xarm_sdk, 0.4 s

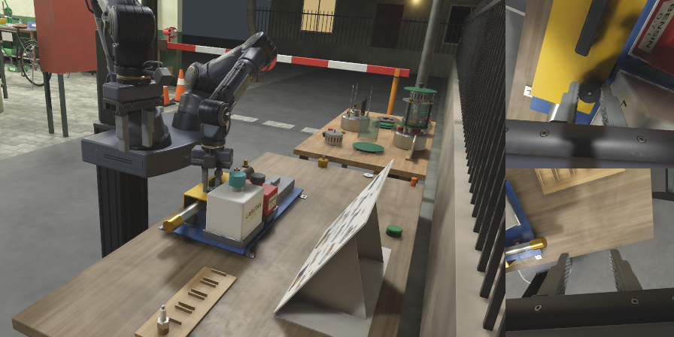R 351 -540 336, 0 0 -100, -17 -99 0, 48. L 339 -200 114, 0 0 -100, 96 30 1, 25. Base. Camera 877 -1171 592, -37 86 -35, 91 41 7
right.set_servo_cartesian([351.3, -539.7, 336.0, -179.9, -0.1, -9.9])
right.set_gripper_position(369)
left.set_servo_cartesian([339.3, -200.5, 113.5, 179.7, -0.1, 107.2])
left.set_gripper_position(193)
base.move(0.0, 0.0, 0.0)

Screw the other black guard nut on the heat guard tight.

right.set_servo_cartesian([351.1, -540.0, 335.9, -179.9, -0.1, -9.9])
left.set_servo_cartesian([337.5, -201.8, 112.9, 180.1, 0.1, 107.4])
left.set_gripper_position(293)
base.move(0.1, 0.1, 0.0)
